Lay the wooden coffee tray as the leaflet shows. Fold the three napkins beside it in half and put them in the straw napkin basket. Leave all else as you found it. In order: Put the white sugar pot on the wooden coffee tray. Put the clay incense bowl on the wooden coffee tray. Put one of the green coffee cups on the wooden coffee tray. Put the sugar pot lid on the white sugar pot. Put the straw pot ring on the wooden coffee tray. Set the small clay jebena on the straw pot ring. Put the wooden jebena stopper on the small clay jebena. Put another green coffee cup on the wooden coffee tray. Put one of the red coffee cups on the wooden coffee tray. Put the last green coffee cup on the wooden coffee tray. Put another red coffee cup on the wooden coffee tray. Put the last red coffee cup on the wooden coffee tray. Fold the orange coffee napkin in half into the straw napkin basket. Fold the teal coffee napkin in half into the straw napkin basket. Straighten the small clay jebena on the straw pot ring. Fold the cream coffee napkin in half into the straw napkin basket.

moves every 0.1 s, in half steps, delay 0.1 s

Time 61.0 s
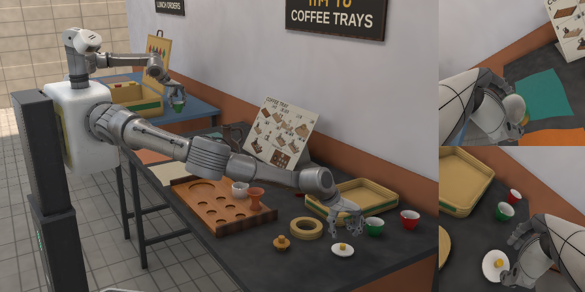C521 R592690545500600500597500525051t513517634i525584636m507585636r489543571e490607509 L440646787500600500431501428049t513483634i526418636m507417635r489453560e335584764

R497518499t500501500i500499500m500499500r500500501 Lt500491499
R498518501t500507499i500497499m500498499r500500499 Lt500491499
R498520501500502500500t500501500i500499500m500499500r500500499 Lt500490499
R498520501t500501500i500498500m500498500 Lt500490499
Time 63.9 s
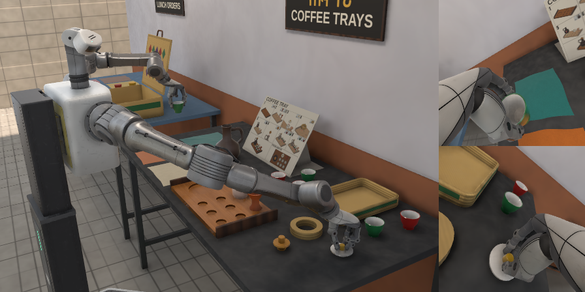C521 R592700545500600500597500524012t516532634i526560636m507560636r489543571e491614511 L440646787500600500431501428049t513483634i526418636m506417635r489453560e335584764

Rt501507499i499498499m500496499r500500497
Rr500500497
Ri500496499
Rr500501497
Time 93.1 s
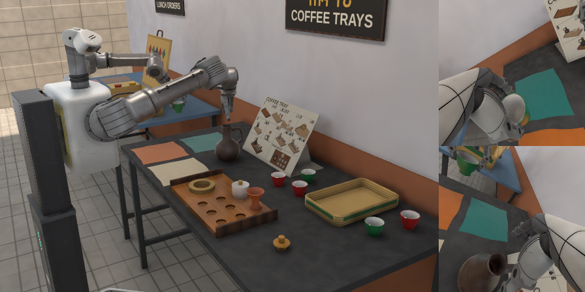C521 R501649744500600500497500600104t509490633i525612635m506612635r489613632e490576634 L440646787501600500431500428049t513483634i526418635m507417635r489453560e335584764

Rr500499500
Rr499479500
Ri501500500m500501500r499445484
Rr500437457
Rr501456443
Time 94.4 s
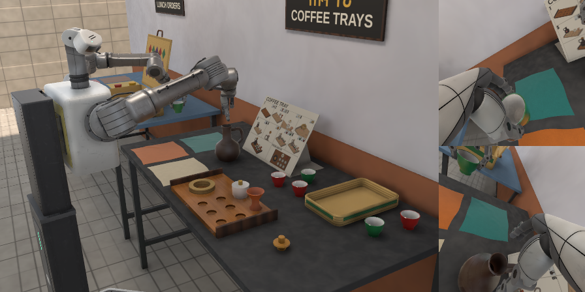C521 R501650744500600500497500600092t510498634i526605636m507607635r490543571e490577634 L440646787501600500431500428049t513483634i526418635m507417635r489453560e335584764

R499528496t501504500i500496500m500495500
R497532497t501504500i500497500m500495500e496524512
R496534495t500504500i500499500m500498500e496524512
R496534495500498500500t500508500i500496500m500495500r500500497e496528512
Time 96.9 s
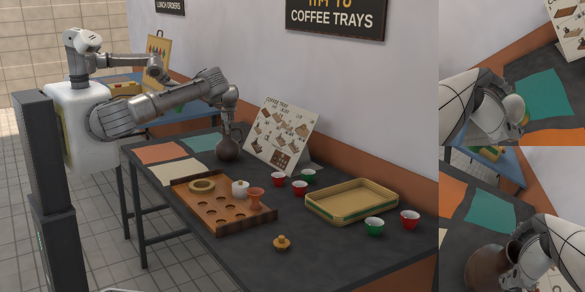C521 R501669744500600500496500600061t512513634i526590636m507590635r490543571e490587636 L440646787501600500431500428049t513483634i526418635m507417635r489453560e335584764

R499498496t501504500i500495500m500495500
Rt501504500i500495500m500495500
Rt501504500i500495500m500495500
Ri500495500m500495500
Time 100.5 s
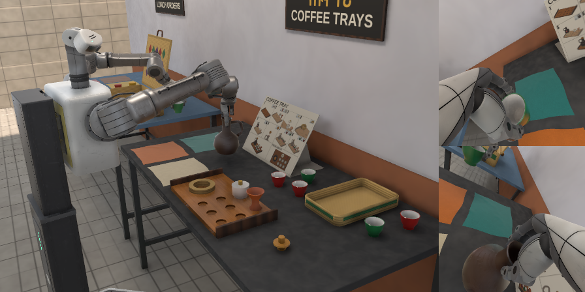C521 R501659743500600500496500600033t514524634i526573635m506575635r489547560e491580634 L440646787501600500431500428049t513483634i526418635m507417635r489453560e335584764

R493486485t502525493 Lt503490499
R490480478502496499500t502525493 Lt503490499
R489474472502494499500t502525493 Lt503490499
R485468463500492500500t501525493 Lt503490499
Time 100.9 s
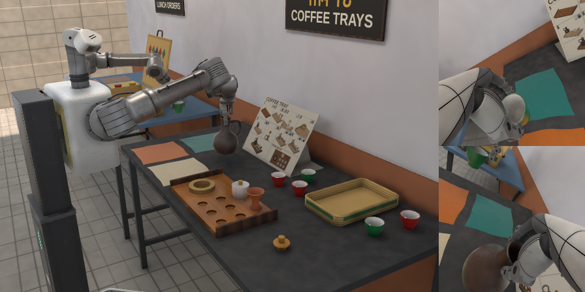C521 R500657740500600500494500600033t514524634i526573635m506575635r489547560e492577632 L440646787501600500431500428049t513483634i526418635m507417635r489453560e335584764

R482466453500488500500t501525493 Lt503490499
R480472446500480500500t501525493 Lt503490499
R481482443500474500500t501525493e528504457 Lt503490499
R483492442499472503500t501525493e526514459 Lt503490499
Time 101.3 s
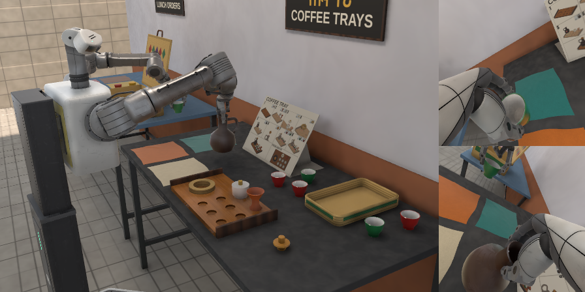C521 R496651731501600501483499599033t514524634i526573635m506575635r489547560e496572623 L440646787501600500431500428049t513483634i526418635m507417635r489453560e335584764

R483496444499472503500t501525493 Lt503490499
R482496447500470500500t501525493 Lt503490499
R482496447500470500500t501525493 Lt503490499
R483496444498470501500t501525493 Lt503490499
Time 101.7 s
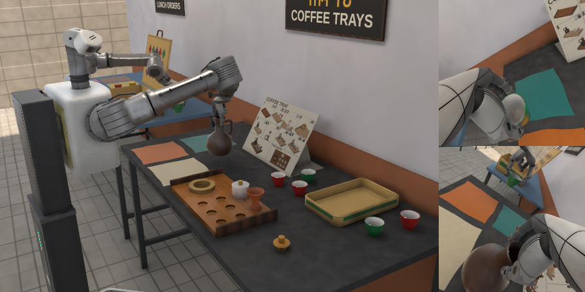C521 R493651720501600501463499593033t514524634i526573635m506575635r489547560e502573614 L440646787501600500431500428049t513483634i526418635m507417635r489453560e335584764

R483496444499472503500t501525493 Lt503490499
R483496444499472503500t501525493 Lt503490499
R483498444498470501500t501525493i498487497 Lt503490499
R483496444500470500500t501525493e514518472 Lt503490499
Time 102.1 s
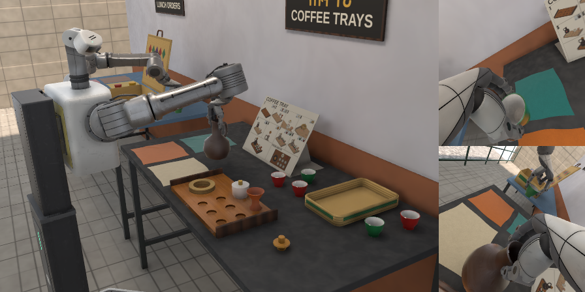C521 R490651709500600500445500583033t514524634i526573635m506575635r489547560e506577605 L440646787501600500431500428049t513483634i526418635m507417635r489453560e335584764

R482498445500470500500t501525493e512516473 Lt503490499
R482496445498470501500t501525493e511518475 Lt503490499
R483498444499470503500t501525493e510520473 Lt503490499
R483496444499470503500t501525493 Lt504490499
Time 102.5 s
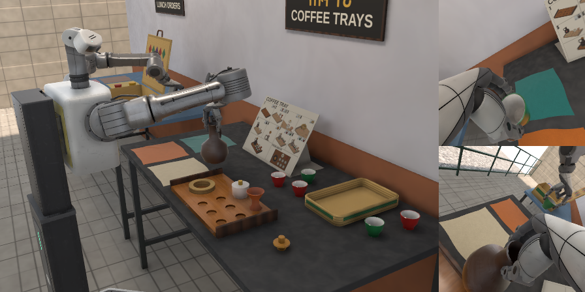C521 R486651698501600500428500570033t514524634i526573636m506575635r489547560e509580598 L440646787501600500431500428049t513483634i526418635m507417635r489453560e335584764

R483496444498472501500t501525493 Lt504490499
R482496445498472501500t500525493 Lt504490499
R482496445500470500500t500525493 Lt504490499
R482498445500470500500t500525493 Lt504490499
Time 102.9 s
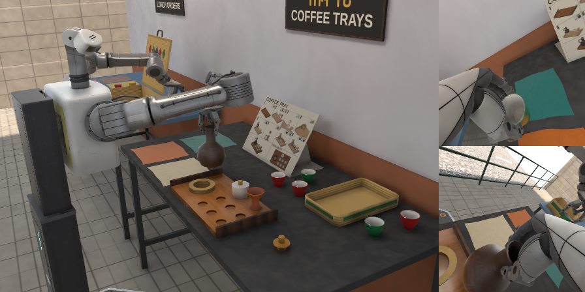C521 R483651687500600500416500554033t514524634i526573636m506575635r489547560e511582591 L440646787501600500431500428049t513483634i526418635m507417635r489453560e335584764

R484498446499470503500t500525493e503506484 Lt504490499
R484496446499470503500t500525493e503506484 Lt504490499
R482496445498470501500t500525493e503508484 Lt504490499
R482496445498472501500t500525493e503508484 Lt504491499
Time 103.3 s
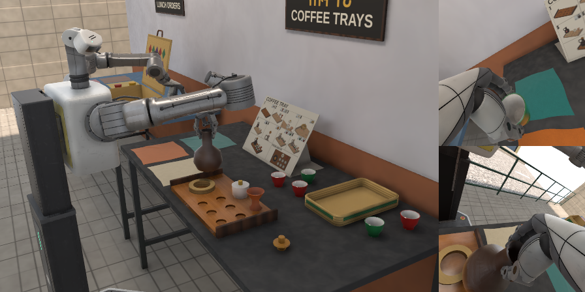C521 R480651676500600501406500534033t514524634i526573636m506575635r489547560e512583586 L440646787501600500431500428049t513483634i526418635m507417635r489453560e335584764

R483498444498472501500t500525493e503508484 Lt504491499
R483498444498470501500t500525493e502506482 Lt504490499
R483498444500470500500t500525493e501502485 Lt504490499
R483496449501472502500t500525493 Lt504490499
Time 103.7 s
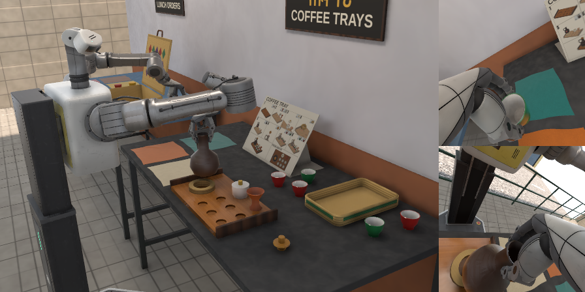C521 R477651665500600500401500514033t514524634i526573636m506575635r489547560e512584581 L440646787501600500431500428049t513483634i526418635m507417635r489453560e335584764

R485496454499476503500t500525493 Lt504490499
R488506464498480501500t500525493m500488496 Lt504490499
R494518475498486501500t500525493 Lt504490499
R495522485t500525493 Lt504490499m499506498
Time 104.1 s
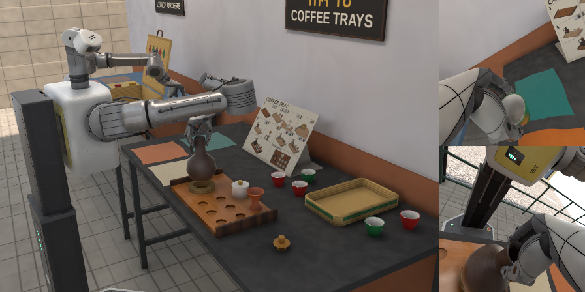C521 R474652657500600500400500498033t514524634i526573636m507575635r489547560e513585577 L440646787501600500431500428049t513483634i526418635m507417635r489453560e335584764

R497520492500498500500t500525493 Lt504490499
R499512496t500525493 Lt504490500
Rt500525493 Lt504490499m500505499
Rt499525493 Lt504490499
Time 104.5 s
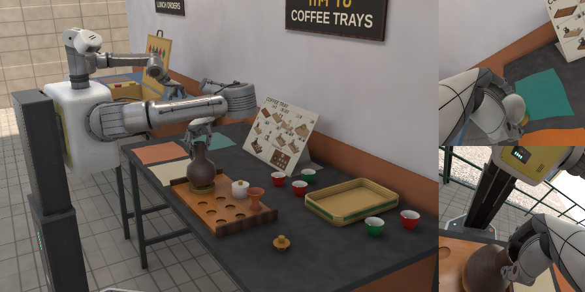C521 R474657656500600500400500496033t514524634i526573636m507575636r489547560e513588577 L440646787500600500431500428049t513483634i526419635m506418635r489453560e335584764

Rt499525493 Lt504490499
Rt499525493 Lt504490499
Rt499525493 Lt504490499
Rt499525493 Lt504490499
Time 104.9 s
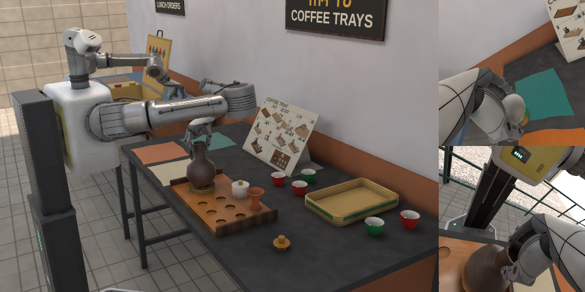C521 R474656656500600500400500496033t514524634i526573636m507575636r489547560e513588577 L440646787501600500431500428049t513483634i526418635m506417635r489453560e335584764

R499498498t499525493 Lt504490499
Rt499525493 Lt504490499
Rt499525493 Lt504490499
Rt499525493 Lt503490499
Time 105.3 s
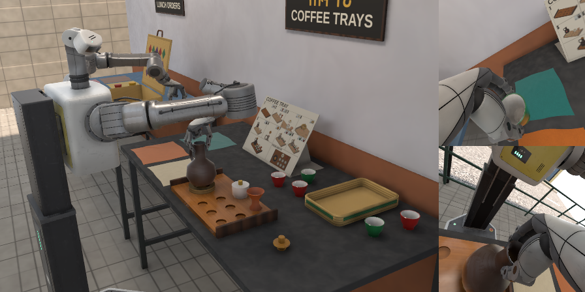C521 R474657656500600500400500496033t514524634i526573636m507575636r489547560e513588577 L440646787501600500431500428049t513483634i526418635m506417635r489453560e335584764

Rt499525493 Lt503490499
Rt499525493 Lt503490499
R499496496503500501500t499525493 Lt503490499
R499498496504500501500t499525493 Lt503490499
R499498496504500501500t499525492 Lt503490499
R499498496506500500500t499525492 Lt503490499
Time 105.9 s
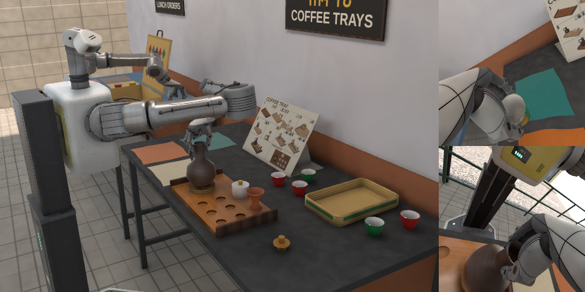C521 R474657656499600501400499496033t514524634i526573636m507575636r489547560e513588577 L440646787501600500431500428049t513483634i526418635m506417635r489453560e335584764

R499498496t499525493 Lt503490499
R499498496504500501500t499525493 Lt503490499
Rt499525493 Lt503490499
Rt499525493 Lt503490499
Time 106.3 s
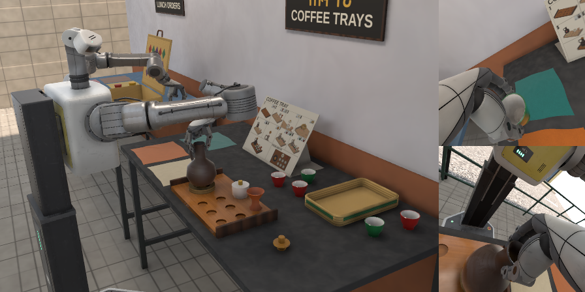C521 R474657656499600504400499496033t514524634i526573636m507575636r489547560e513589575 L440646787501600500431500428049t513483634i526418635m506417635r489453560e335584764

R499496496t499525493 Lt503490499
Rt499525493 Lt503490499
Rt499525493 Lt503490499
Rt499525493 Lt503490499
R497498499t498525493 Lt503490499
R496500499t498525493 Lt503490499
R497502497t498525493 Lt503490499
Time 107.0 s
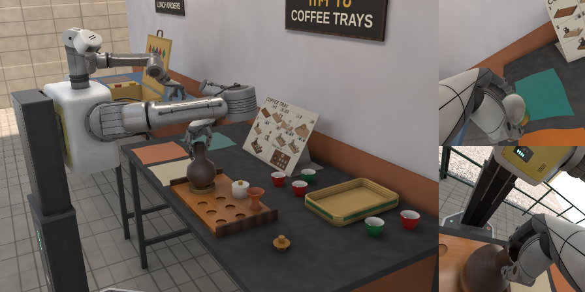C521 R474657656499600505400499496033t514524634i526573636m507575636r489547560e513589575 L440646787501600500431500428049t513483634i526418635m506417635r489453560e335584764

R499504496t498525493 Lt503490499
R499504496t498525493e500502506 Lt503490499
R499502498t498525493e500500506
R499502498t498525493e500502506
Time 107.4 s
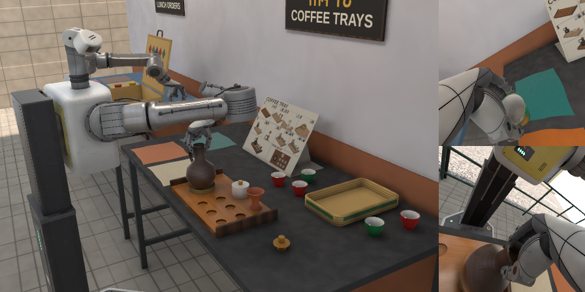C521 R473659656499600505400499496033t514524634i526573636m507575636r489547560e513589575 L440646787501600500431500428049t513483634i526418635m506417635r489453560e335584764

R499502496t498525493e501506502
R499502496t498525493e501506502
R499502496t498525493e501506502
R499502496t498525493e500504506
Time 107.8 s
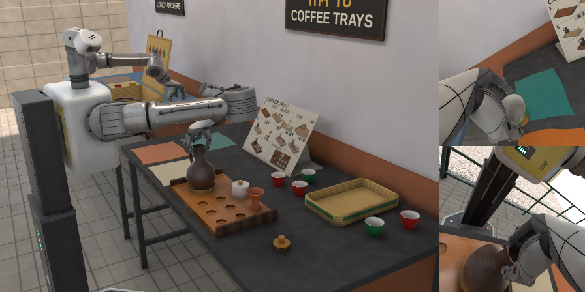C521 R473660656499600505400499496033t514524634i526573636m507575636r489547560e513590575 L440646787501600500431500428049t513483634i526418635m506417635r489453560e335584764

R499500496t498525493e500504506
Rt498525493e500500506
Rt498525493
Rt498525493
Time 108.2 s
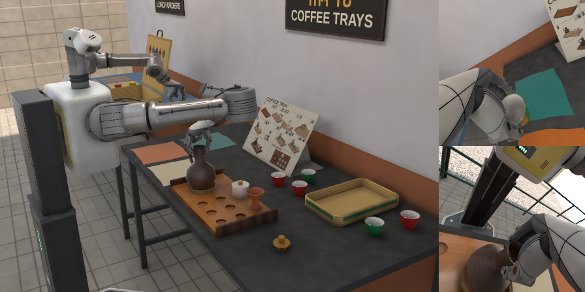C521 R473661656499600505400499496033t514524634i526573636m507575636r489547560e513590575 L440646787501600500431500428049t513483634i526418635m506417635r489453560e335584764

Rt498525493
R499500498t498525493
Rt498525493
Rt498525493
R499502496t498525493
Rt498525493
R499496498t498525493
Rt498525493
Rt498525493
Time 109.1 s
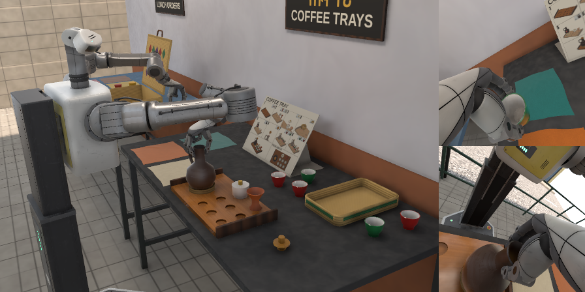C521 R473661656499600505400499496033t514524634i526573636m507575635r489547560e513590576 L440646787501600500431500428049t513483634i526418635m506417635r489453560e335584764

Rt498525493
Rt498525493
Rt497525493
R499500496t498520495i499490497m500490497
Rt499508499i499496499m500496499
Rt500499500i500501500m500501500
hold
Ri500501500m500501500
Rt500500499i500501500m500501500
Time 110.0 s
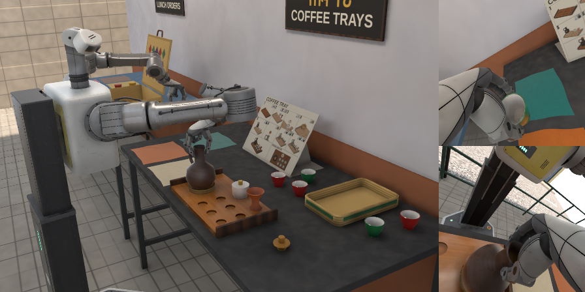C521 R473661656499600505400499496037t514522634i526574636m507577636r489547560e513590575 L440646787501600500431500428049t513483634i526418635m506417635r489453560e335584764

Rt500498500i500503500m500503500
Rt499495500i500508500m500507500r500499503
Rt499492500i500511499m500509499r500498506
Rt498491500i500512499m500510499r500497507
Rt498490500i500511500m500510500r500498507
